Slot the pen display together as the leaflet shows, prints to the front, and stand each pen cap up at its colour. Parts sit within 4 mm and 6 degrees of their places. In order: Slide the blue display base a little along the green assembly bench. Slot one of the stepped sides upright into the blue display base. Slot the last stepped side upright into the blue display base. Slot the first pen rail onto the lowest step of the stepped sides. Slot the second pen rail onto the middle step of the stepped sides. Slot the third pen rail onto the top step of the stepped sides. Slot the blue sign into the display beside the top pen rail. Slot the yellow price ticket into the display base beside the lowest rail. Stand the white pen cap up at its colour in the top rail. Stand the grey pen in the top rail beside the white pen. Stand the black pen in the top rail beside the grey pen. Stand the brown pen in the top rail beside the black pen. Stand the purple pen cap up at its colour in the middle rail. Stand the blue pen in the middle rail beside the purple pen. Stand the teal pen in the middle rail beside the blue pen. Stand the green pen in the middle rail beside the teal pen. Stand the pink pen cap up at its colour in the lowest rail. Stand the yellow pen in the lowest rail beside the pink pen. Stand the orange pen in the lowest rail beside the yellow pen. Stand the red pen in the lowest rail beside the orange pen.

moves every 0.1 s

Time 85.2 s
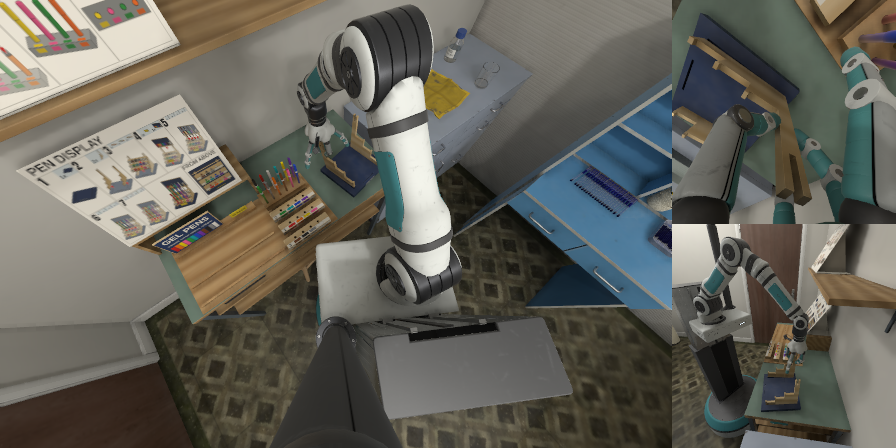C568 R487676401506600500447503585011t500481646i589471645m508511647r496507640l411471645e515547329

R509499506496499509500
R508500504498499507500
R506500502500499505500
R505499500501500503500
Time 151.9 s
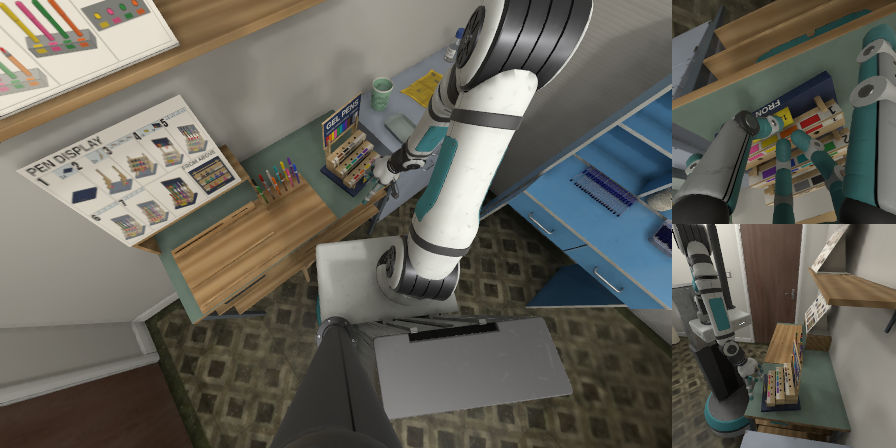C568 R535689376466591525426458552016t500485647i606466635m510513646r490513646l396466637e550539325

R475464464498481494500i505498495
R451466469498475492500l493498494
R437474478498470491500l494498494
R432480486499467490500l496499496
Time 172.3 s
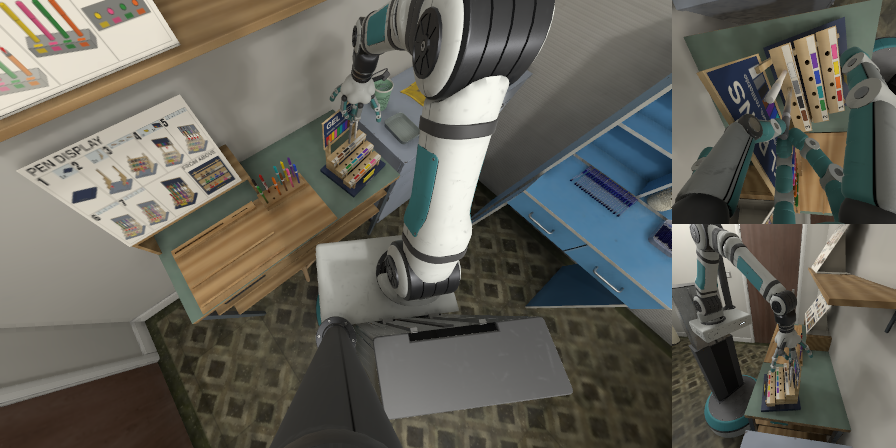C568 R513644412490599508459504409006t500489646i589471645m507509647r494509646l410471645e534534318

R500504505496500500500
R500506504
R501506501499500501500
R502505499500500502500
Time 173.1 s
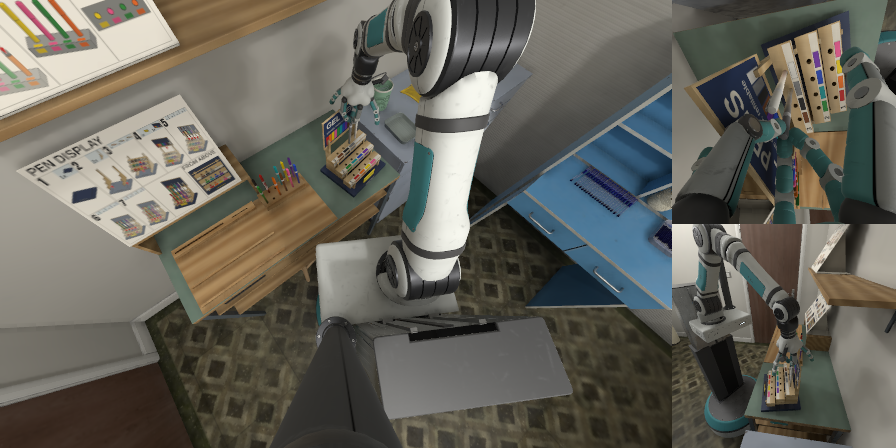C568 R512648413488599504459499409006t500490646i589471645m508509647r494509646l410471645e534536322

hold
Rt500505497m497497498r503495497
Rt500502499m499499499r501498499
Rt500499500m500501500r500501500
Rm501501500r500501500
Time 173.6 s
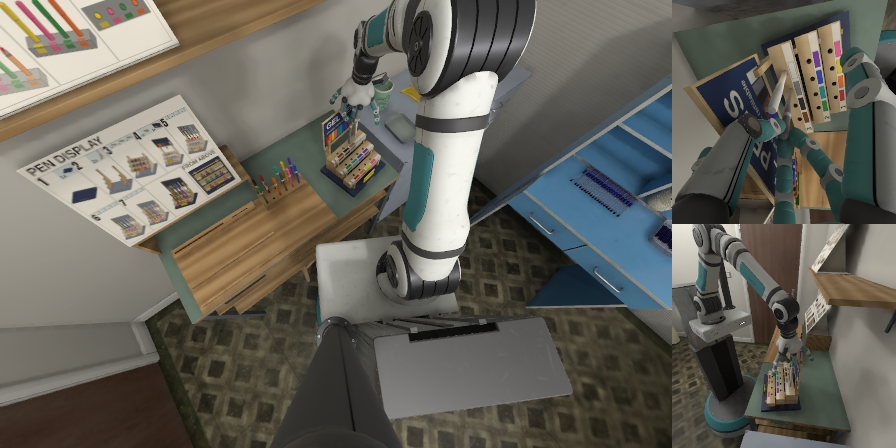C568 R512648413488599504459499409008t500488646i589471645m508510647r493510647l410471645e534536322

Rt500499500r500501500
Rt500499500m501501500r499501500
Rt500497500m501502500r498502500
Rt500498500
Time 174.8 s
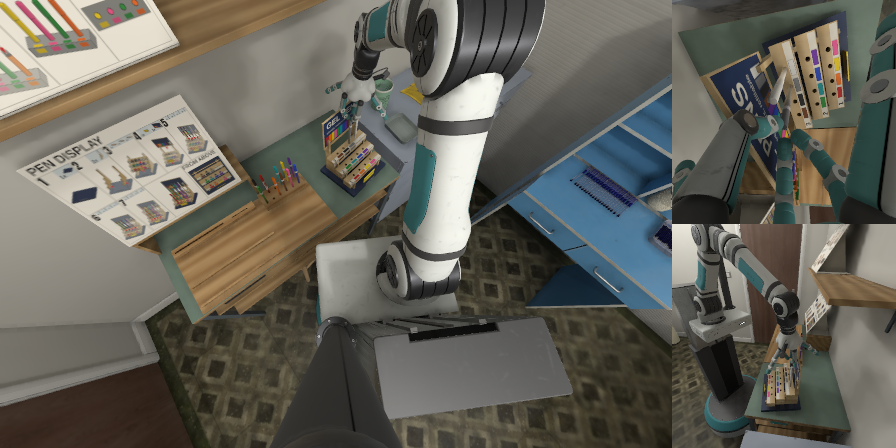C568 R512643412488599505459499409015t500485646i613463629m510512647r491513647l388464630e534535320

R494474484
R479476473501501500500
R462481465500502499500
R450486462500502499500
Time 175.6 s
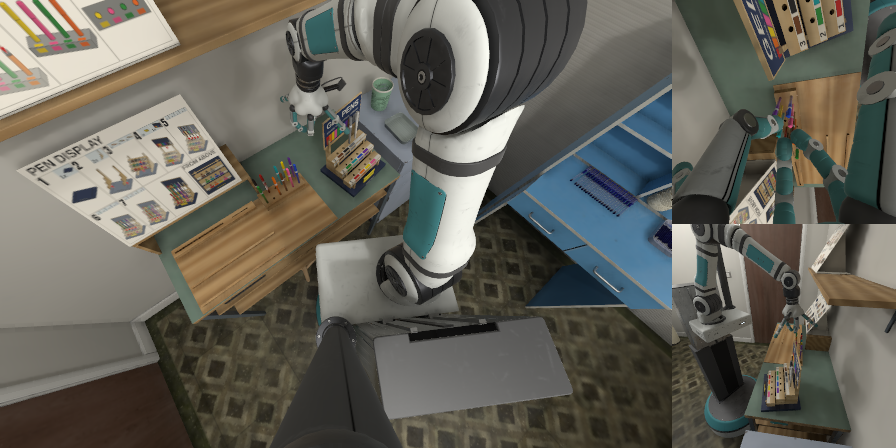C568 R474632385490599507454502411015t500485646i613463629m509512647r491513647l387463629e528527301

R441501465501503500500
R441505466500502500500
R441510467500502500500
R442518470500503500500
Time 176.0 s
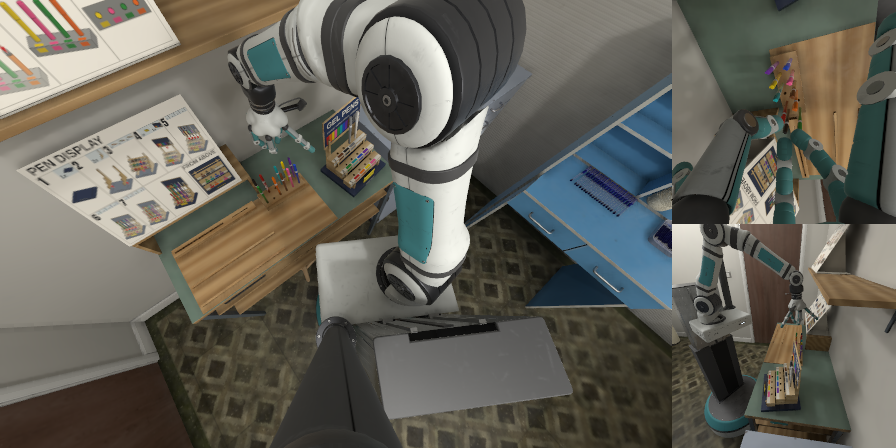C568 R448636370492599509451503413015t500485646i613463629m509512647r491513647l387463629e519528299

R444526473500502500500
R450537478501502500500
R458545484
R471547492
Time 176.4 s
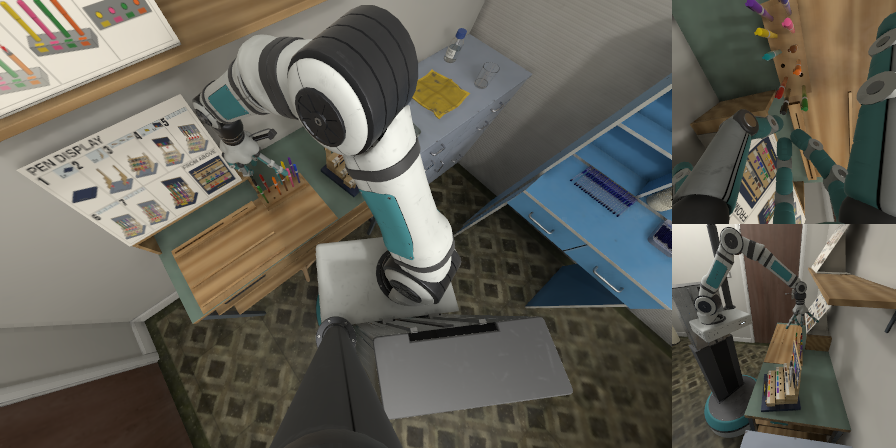C568 R427653362493599509448505414015t500485646i613463629m509512647r491513647l387463629e504536303

R483543499
R493532501
R499520501
R501509500
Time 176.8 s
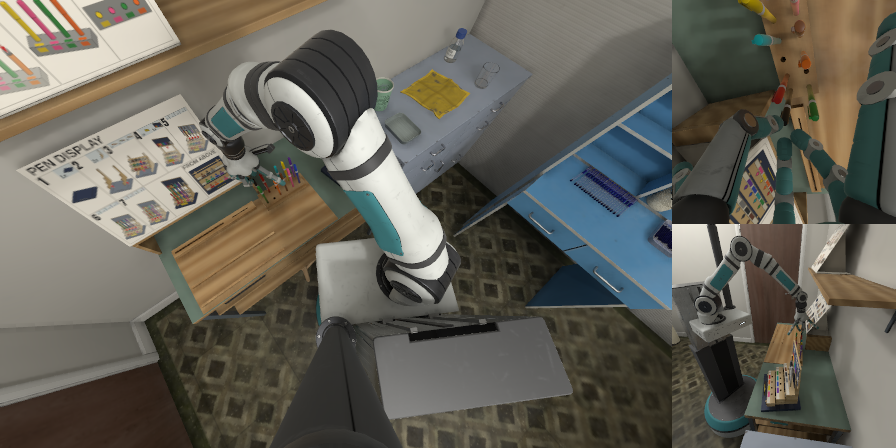C568 R424666362493599509448504414015t500485646i613463629m509512647r491513647l387463629e496543307

hold
hold
hold
R502504500
R502509500500501501500
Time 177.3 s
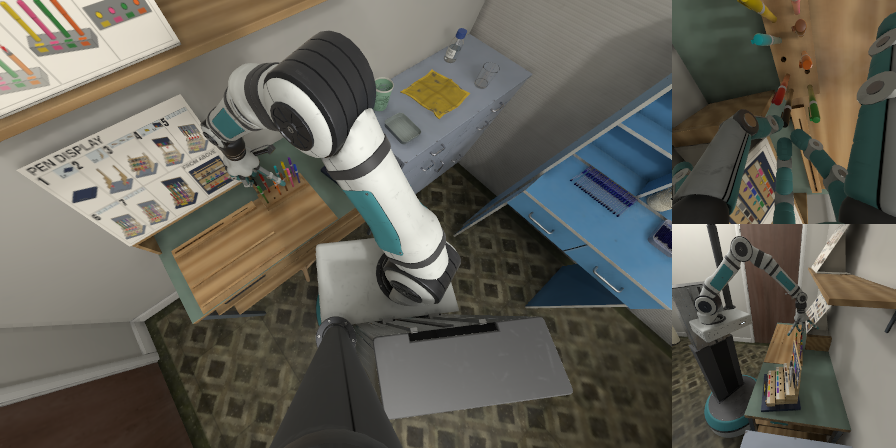C568 R424667362492599510449504414015t500485646i613463629m509512647r491513647l387463629e495543308

R502511500
R501509500
R501505499
hold
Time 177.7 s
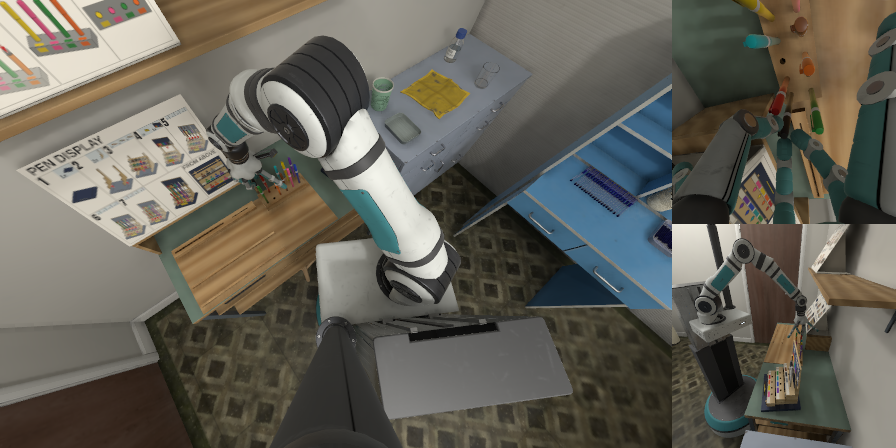C568 R424671363492599509448504415015t500485646i613463629m509512647r491513647l387463629e494545309

hold
hold
Rt500501500m498498499r501498500
Rt500504500m496495499r503495500
hold
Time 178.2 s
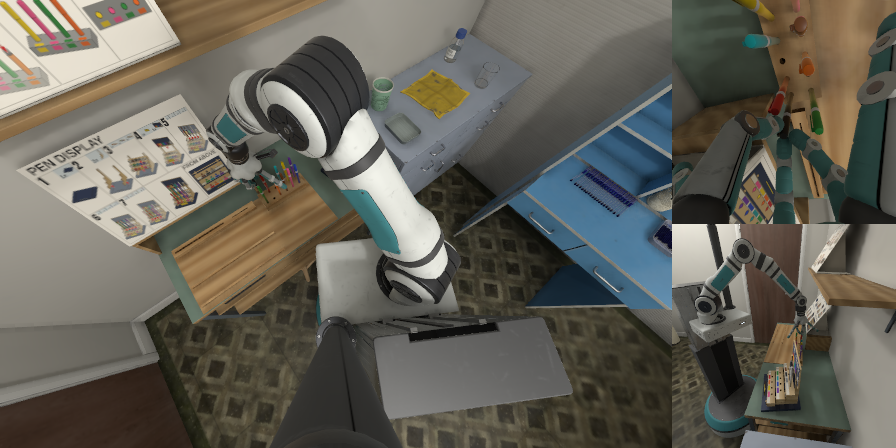C568 R424671363492599509448504415010t500487646i613463629m508510647r493510647l387463629e494545309

Rt500505500m497496500r503495500
Rt500499500r503496500
Rt500503498m498498498r503497497
Rt500507496i497501503m496495496r504495495l503501503
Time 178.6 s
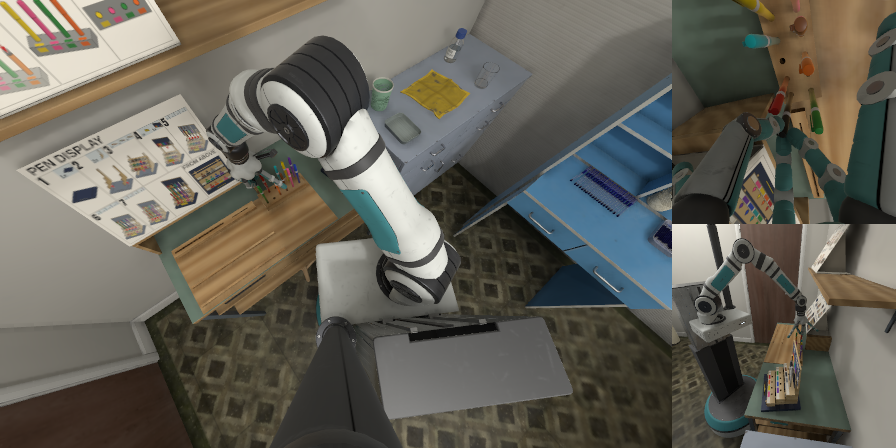C568 R424671363492599509448504415007t500487647i613463629m507508647r494508648l387463629e494545309

Rt500509495i493502506r504495495l507502506
Ri493502506l507503506
Ri493502506l507502506
Ri494502505m496495497l506502505
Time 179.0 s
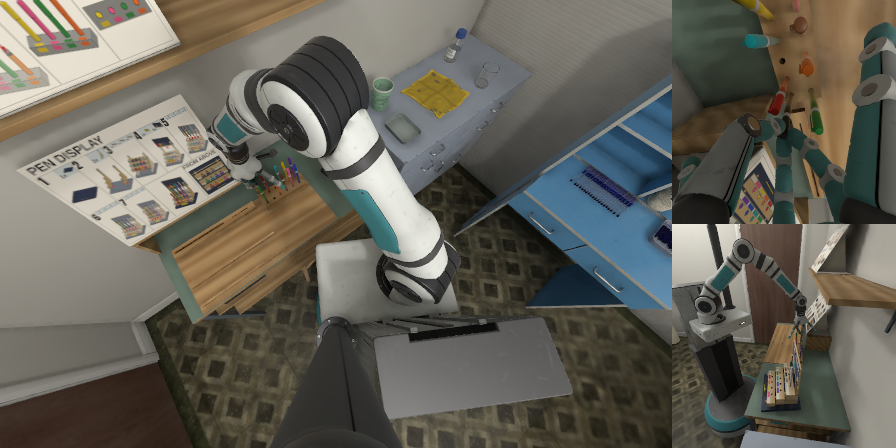C568 R424671363492599509448504415006t500489646i605466636m506508646r494508647l394466636e494545309

R501498499i494502505l506502505
R501497499
R501492499
R502486499
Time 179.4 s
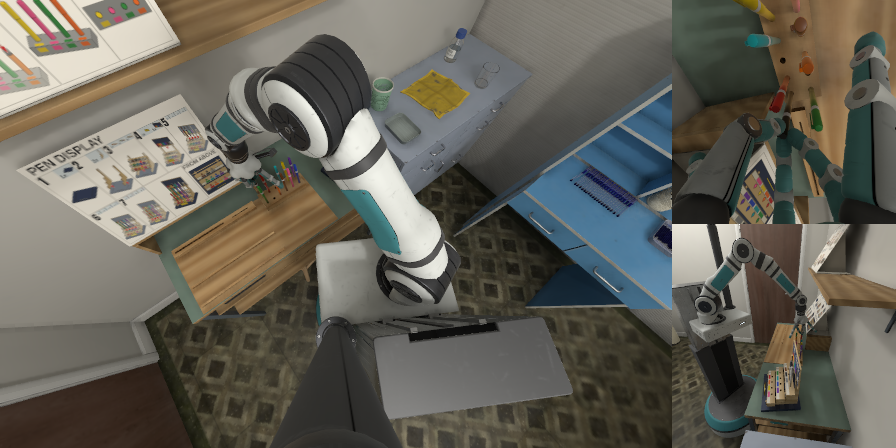C568 R424669362492599509448504415006t500489646i600467640m506508647r494508647l400467640e494544309

R502478499
R502470499
R506460496
R512452494
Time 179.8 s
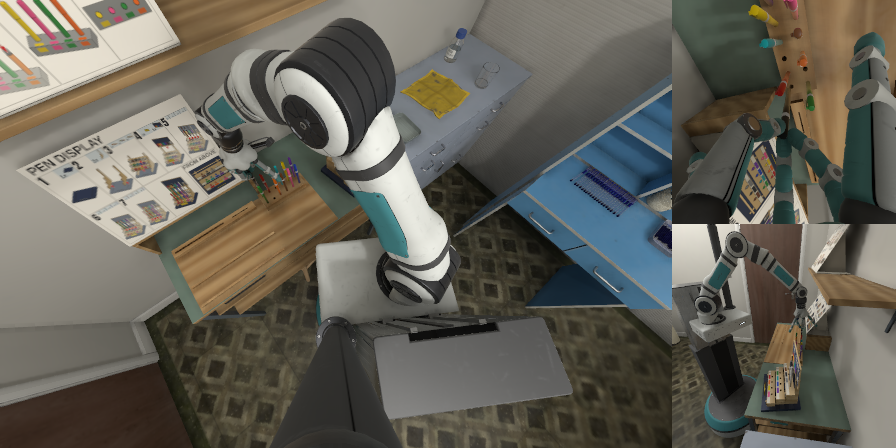C568 R426655362491599510448504415006t500489646i600467640m506508647r494509647l400468640e500539305

R521444494
R530439496499499500500
R540441502
R549447509500498499500
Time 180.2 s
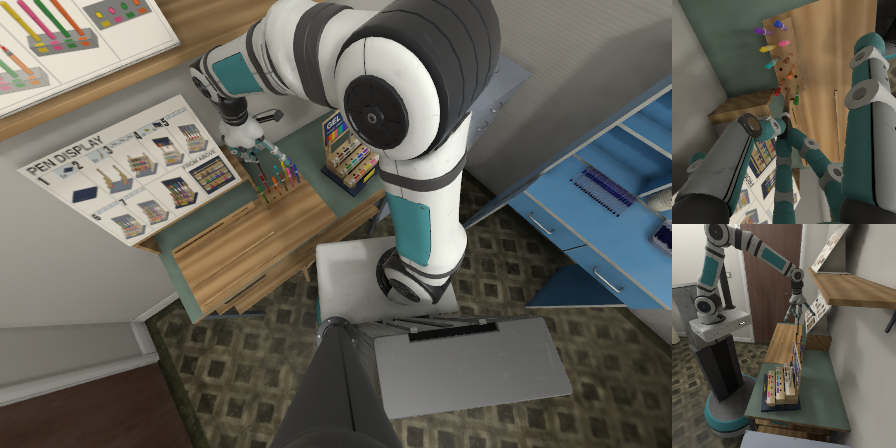C568 R439630362491599509449503414006t500489646i600467640m506508647r494509647l400468640e515529296

R556458515500497499500
R562468521
R565479527500498499500
R566488530500497499500
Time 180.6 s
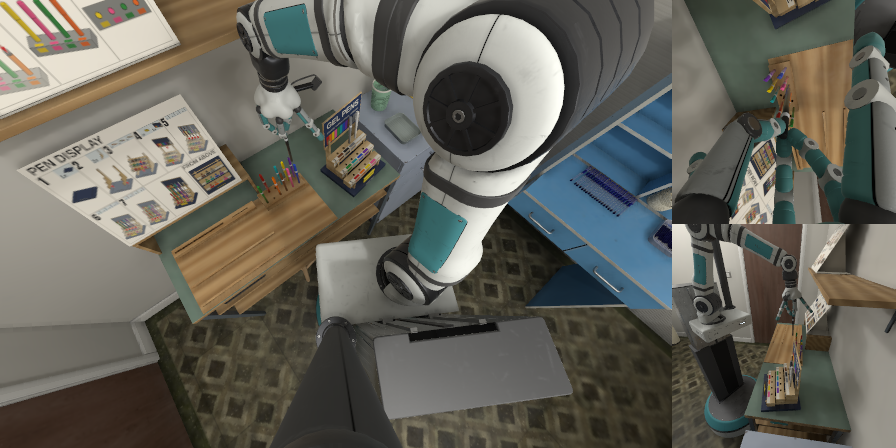C568 R465618372491599509452504412006t500489646i600467640m506508647r494509647l400468640e529524290

R566495532500497499500
R565500534500497499500
R564506537500497499500
R561512539500498499500
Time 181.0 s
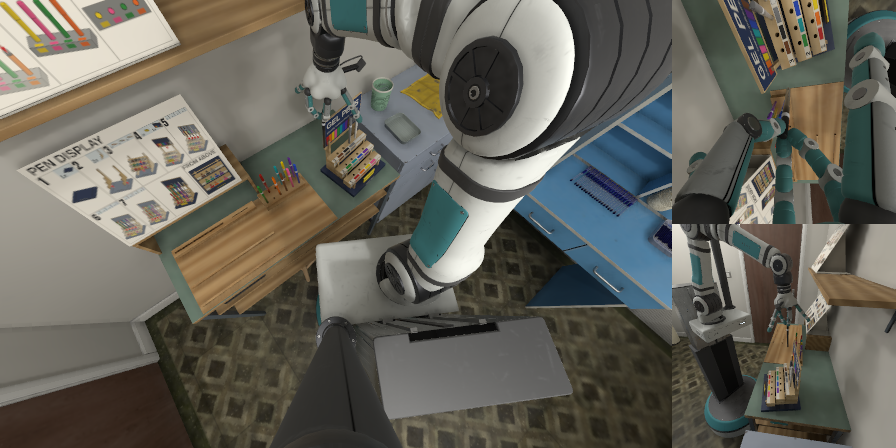C568 R493619387491599508456503410006t500489646i600467640m506508647r494509647l400468640e534523291

R554523541500498499500t500506497m496494496
R544533541501498499500
R526539536
R509540527
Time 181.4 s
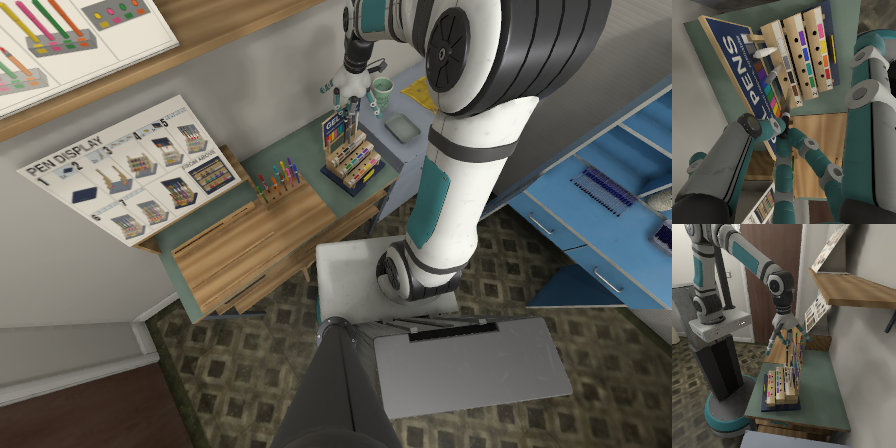C568 R507633403491599508458503409006t500489646i600467640m506508646r494508647l400468640e534528306

R500532516
R498522506501499500500
R499510501
hold
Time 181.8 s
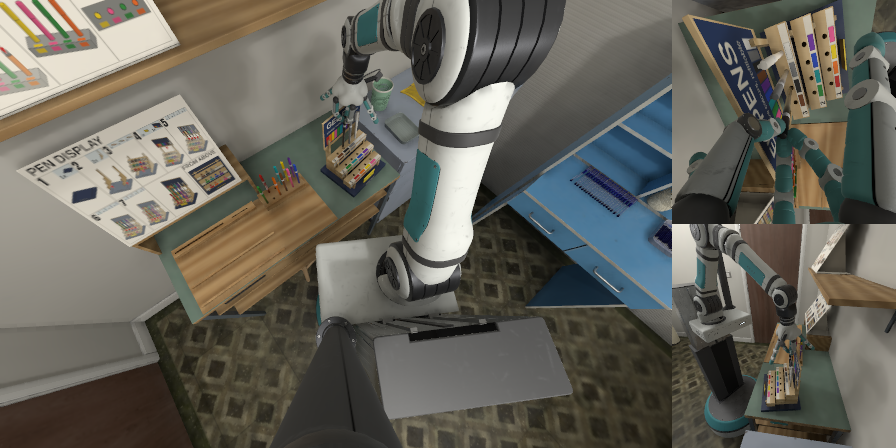C568 R506641406491599508459504409006t500489646i600467640m506508646r494508647l400468640e533531313

R501500500
hold
hold
hold
R503500498
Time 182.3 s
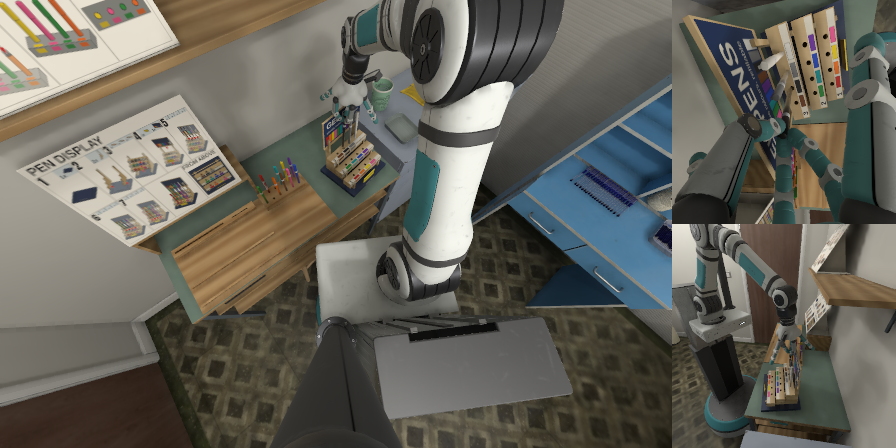C568 R506641406491599508459504409006t500489646i600467640m506508646r494508647l400468640e533531313

R504502497
R504502497
R503502498
R502503499
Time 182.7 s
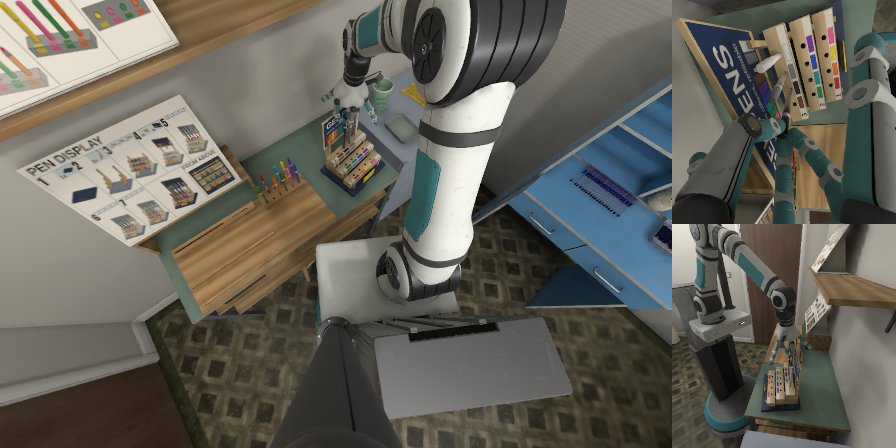C568 R507642406491599508459504409006t500489646i600467640m506508646r494508647l400468640e533531313

R501504499
hold
hold
hold
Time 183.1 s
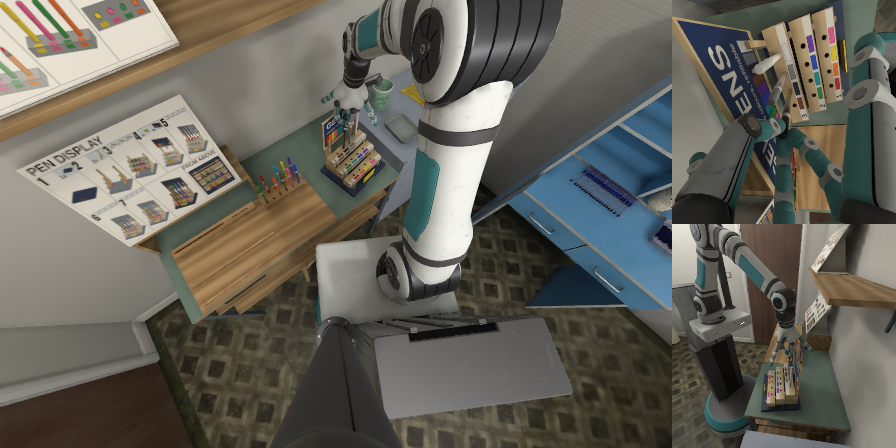C568 R507644406491599508459504409006t500489646i600467640m506508646r494508647l400468640e533532314

R499502500499500499500
R498505501499500498500
R499507500500500498500
R500506499502500499500
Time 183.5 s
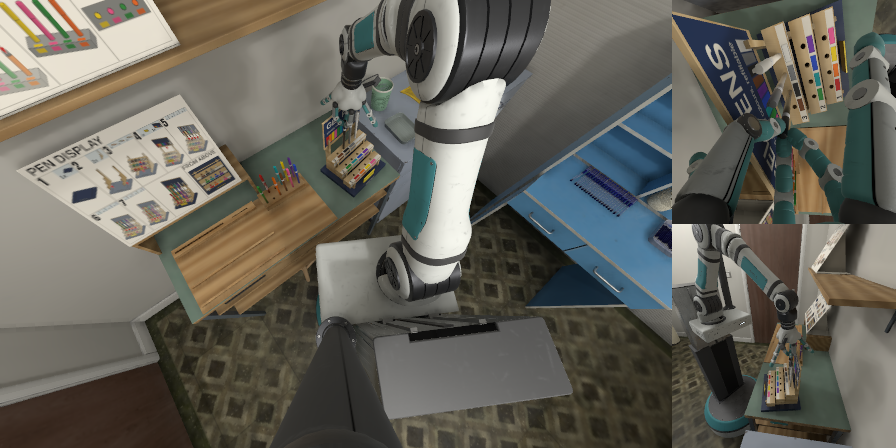C568 R506646406493599507459504409006t500489646i600467640m506508646r494508647l400468640e532533315

R501505499
R501504499502500501500t500507496r503495497
hold
R501500499501500500500
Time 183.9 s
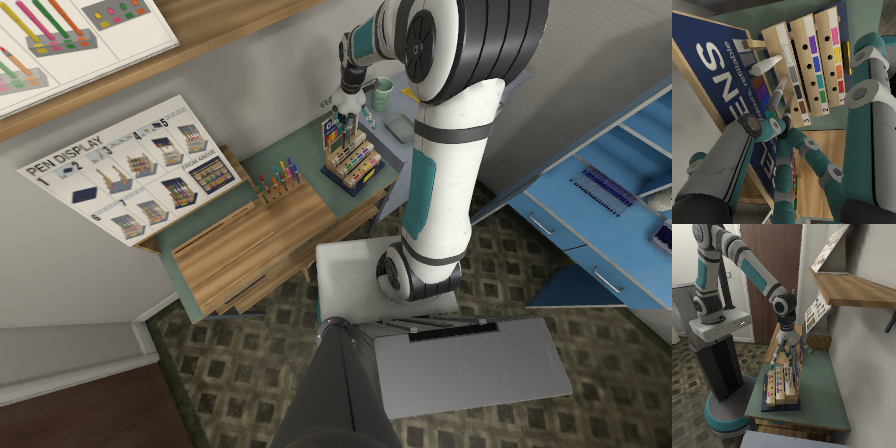C568 R506648406493599510459506409006t500489646i600467640m506508646r494508647l400468640e532533315

hold
hold
Rt500505497m497496497r502496498
Rt500502499m499499499r501499499
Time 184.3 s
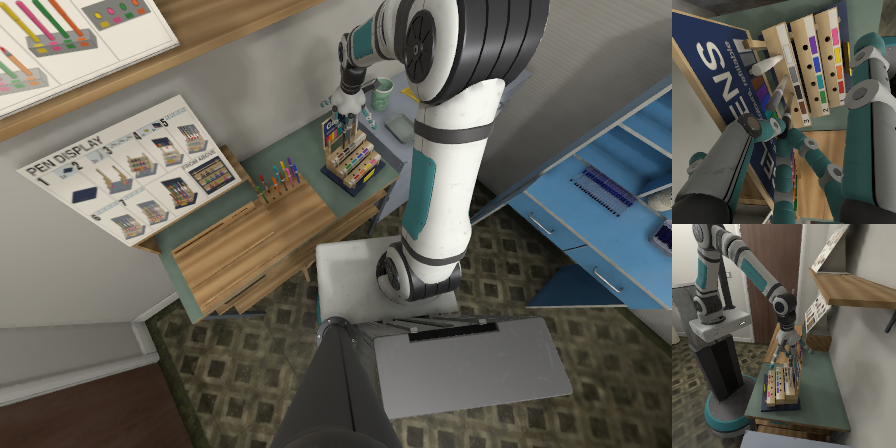C568 R506648406493599510459506409006t500489646i600467640m506508646r493508647l400468640e532533315

Rt500499500m500501500r500501500
Rm501501500
Rt500499500r499501500
Rt500499500m501501500
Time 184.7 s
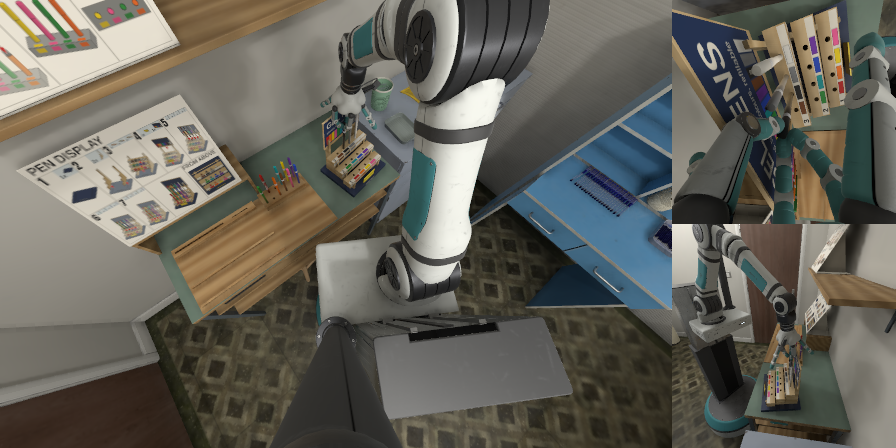C568 R506648406493599510459507409009t500487647i600467640m507509647r492510647l400468640e532533315

Rt500497500m501502500r498502500
hold
Rt500499500i505498496m501502500r499502500l495498496
Ri507498495l491497493
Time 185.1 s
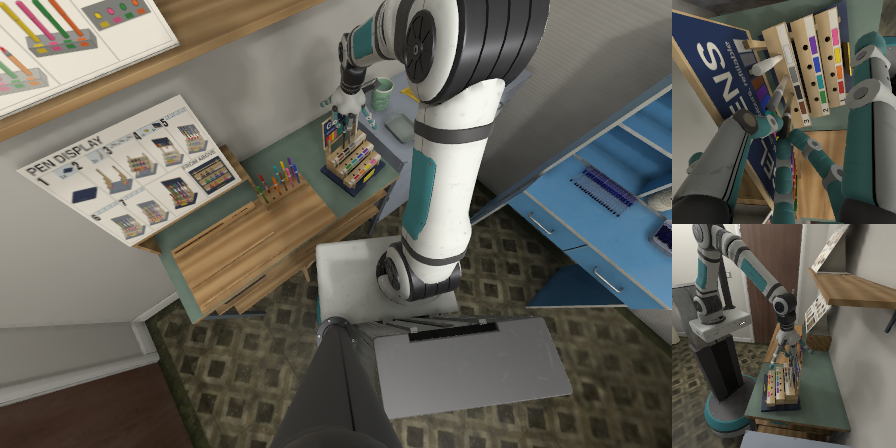C568 R506648406493599510459506409014t500484647i602467639m508511647r491511647l399467639e532533315

hold
R501496499i507498494l495498496
R501493499i506498494l496499496
R501489499i507498494l496499496
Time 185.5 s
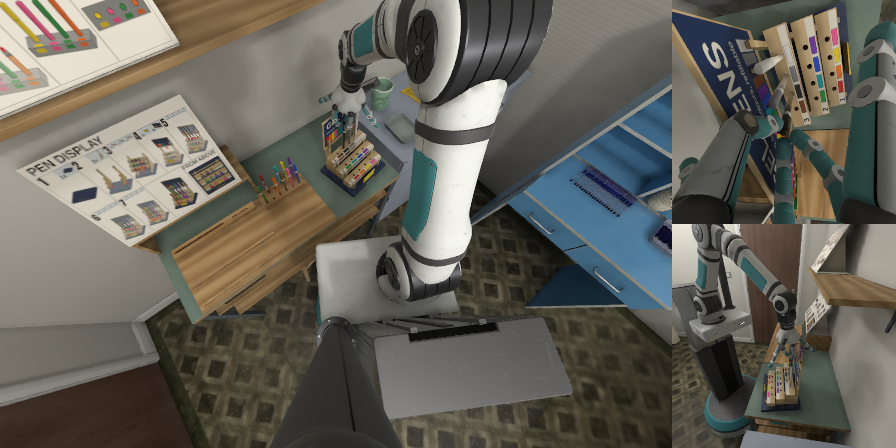C568 R506646406493599510459506409014t500485647i607465634m509512647r491512647l393465634e532532315

R502486497i507498494
R505489487500501500500l498499498
R505494473i503499497
R490502460500502501500
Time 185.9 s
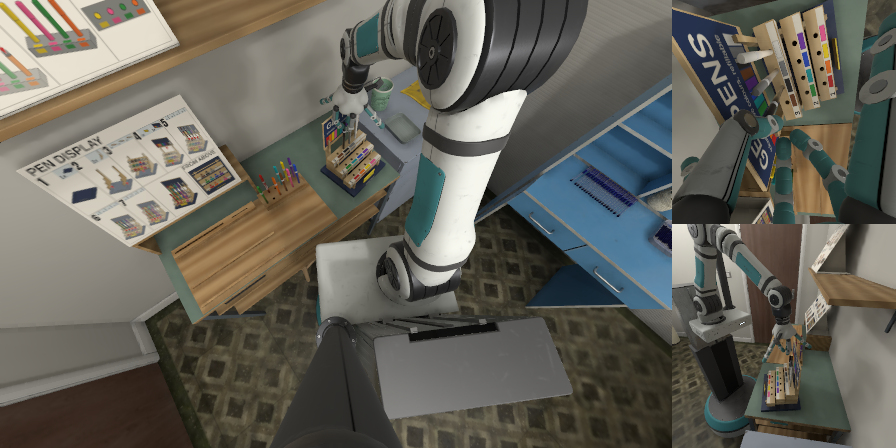C568 R507643398493599511458507410014t500485647i613463629m509512647r491512647l394465635e533529308

R470509453500504501500l497499497
R454514453499505500500
R445515457499505500500
R441516461499505501500
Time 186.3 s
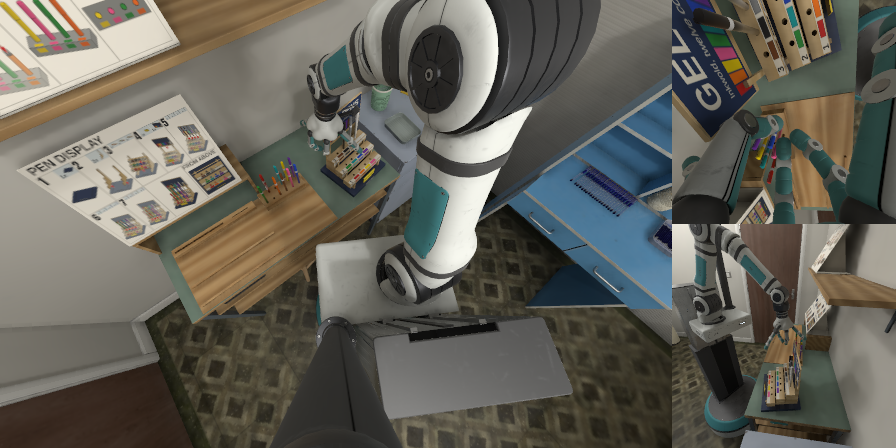C568 R486649379494599511451506413014t500485647i613463629m509512647r491512647l394465636e529526300

R440517464499505502500
R439519469499505502500
R439520476499505501500l495499496
R445521488499504501500
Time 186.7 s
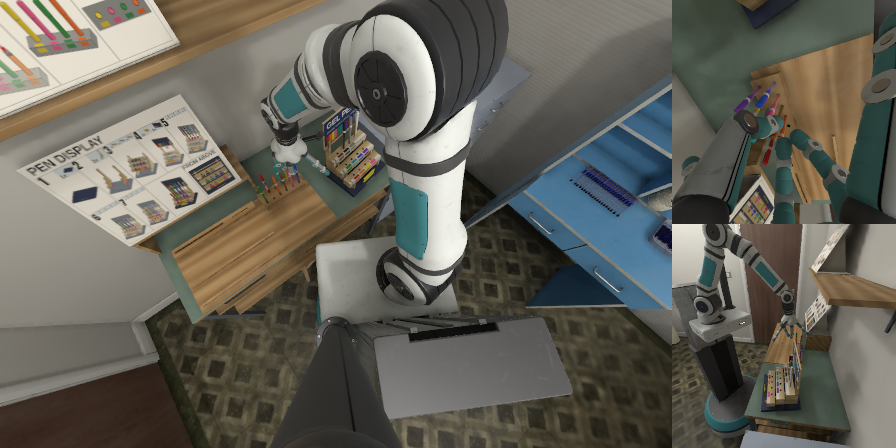C568 R459658367494599510445505417014t500485647i613463629m509512647r491512647l393465635e518530302

R455522499
R471519505l496499496
R486513505l497499496
R496506503
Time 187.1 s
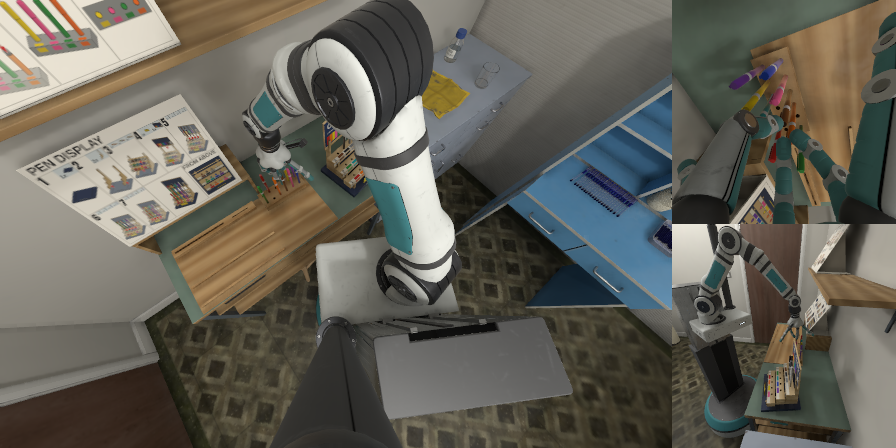C568 R448665369493599510444504417014t500485647i613463629m509512647r491512647l391465633e508536308

Rl498499498
Rl498499498
hold
R501500500l496499496
R502505500
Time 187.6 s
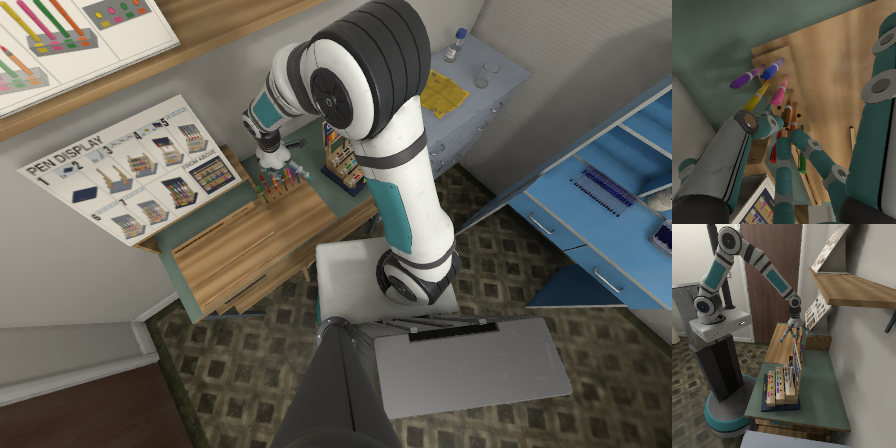C568 R448666369493599510444504417014t500485647i613463629m509512647r491512647l391465633e507537309

R502510499500501501500
R501511499
R501509499
R501505499
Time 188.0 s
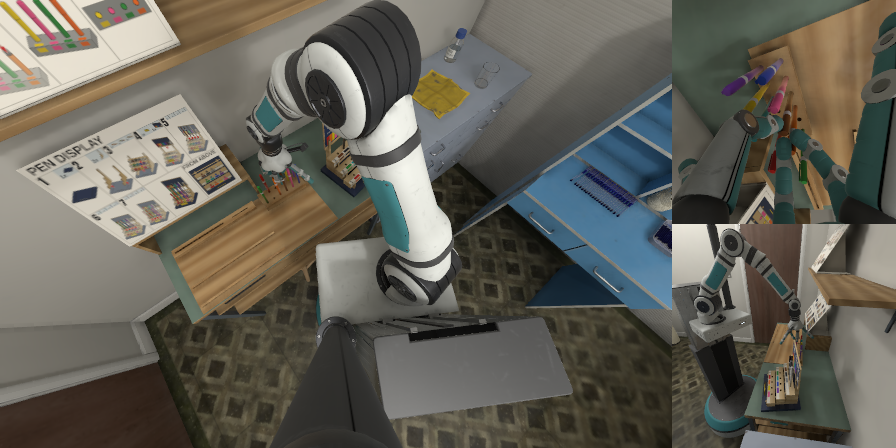C568 R448670369492599510443503418014t500485647i613463629m509512647r491512647l391465633e505538310

hold
hold
Rt500502500m499499500r502498500l496498496
Rt500505500m497496500r504495500
hold
